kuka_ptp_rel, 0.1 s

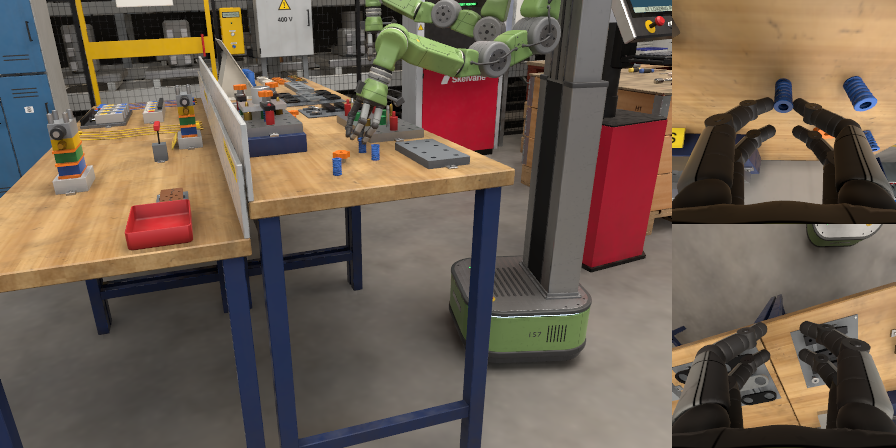R joints 26 9 90 17 111 158 -5, 511 -406 1071, 0 0 -100, 0 100 0, 36, tips 18 -26 146, 18 26 147, -18 26 147, -18 -26 147. L joints 23 3 57 49 34 -102 -65, 616 408 928, 39 11 -91, -27 96 1, 20, tips 18 17 147, 18 -19 147, -18 -18 147, -18 19 146. Torso joints 734. Base. Camera 666 1796 1225, 1 -93 -37, -100 0 -4

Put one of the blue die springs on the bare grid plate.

R: GRIP(35.4)
L: PTP_REL {A1 0.00, A2 0.03, A3 -0.08, A4 -0.05, A5 -0.06, A6 0.12, A7 -0.06}
L: GRIP(2.9)
L: SET_thumb({thumb_x 0.0, thumb_y -3.6, thumb_z -1.8})
L: SET_index({index_x 0.0, index_y 5.5, index_z -2.3})
L: SET_middle({middle_x 0.0, middle_y 6.4, middle_z -2.5})
L: SET_ring({ring_x 0.0, ring_y -5.5, ring_z -2.5})
